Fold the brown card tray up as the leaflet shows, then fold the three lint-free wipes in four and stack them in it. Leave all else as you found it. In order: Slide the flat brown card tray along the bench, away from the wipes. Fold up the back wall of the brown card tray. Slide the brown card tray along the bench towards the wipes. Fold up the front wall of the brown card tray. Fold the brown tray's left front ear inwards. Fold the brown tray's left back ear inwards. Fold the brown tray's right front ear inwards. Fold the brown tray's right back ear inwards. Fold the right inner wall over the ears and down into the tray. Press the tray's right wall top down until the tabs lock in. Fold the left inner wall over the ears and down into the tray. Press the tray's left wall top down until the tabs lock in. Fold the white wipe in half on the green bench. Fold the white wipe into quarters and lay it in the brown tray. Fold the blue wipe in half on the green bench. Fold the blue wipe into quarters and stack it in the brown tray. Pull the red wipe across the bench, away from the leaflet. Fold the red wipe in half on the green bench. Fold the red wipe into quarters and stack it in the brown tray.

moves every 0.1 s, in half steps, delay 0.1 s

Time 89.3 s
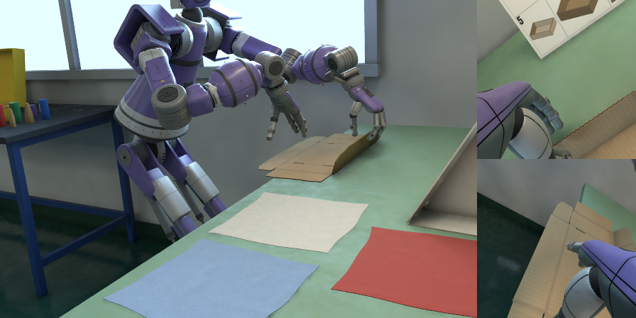C516 R523588619483597483565524572096t515494624i525640601m504651604r488629610e450555587 L582588614484598510418481554031t515477625i522430625m504430625r488430622e539544691

R513502491 L496472528497502495500
R513502489 L488482549497504495500
R513500489 L478486564497504495500
R513502491 L469492574497504495500
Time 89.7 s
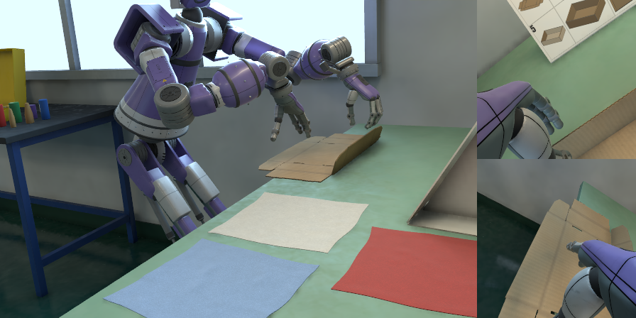C516 R526588617483597483565524572096t515494624i525640601m504651604r488629610e452554587 L581582621489599508418486555031t515477625i522430625m504430625r488430622e543547699

R513502491 L462496576497504495500
R515502492500498500500 L458502569497504497500
R515502490 L457506556497504497500
R516502488501496498500 L457512550497502497500
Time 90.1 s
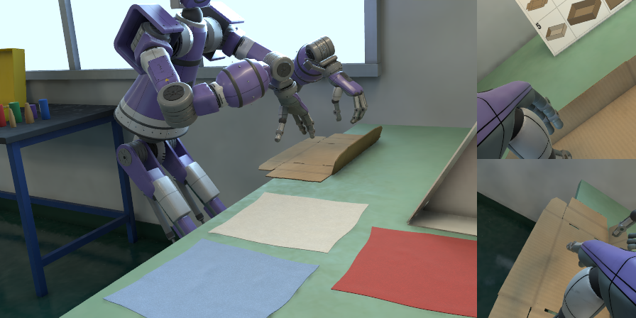C516 R529589615483597483564524573096t515494624i525640601m504651604r488629610e454554588 L573581636493600505419491558031t515477625i522430625m504430625r488430622e545556716

R516502488 L455518548499502498500e492524556
R516504488500496500500 L449526548499502498500
R515504490498496499500 L448528545497502495500
R515504490 L446530543497500495500
